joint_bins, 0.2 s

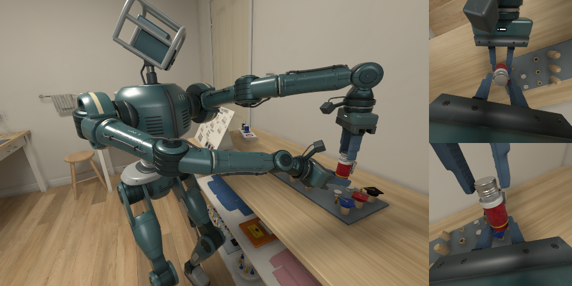R joints 76 -16 -92 42 -134 14 -142, 623 274 163, 59 73 -34, 77 -63 -2, 31. L joints 104 -14 101 38 -104 -96 -165, 626 275 250, -1 0 -100, -62 78 0, 35. Torso joints 357. Base. Camera 750 -343 484, -70 62 -34, 68 74 -5

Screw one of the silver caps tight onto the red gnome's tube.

128 128 128 128 128 128 128 53 126 127 123 129 133 126 179 82 128 128 128 128
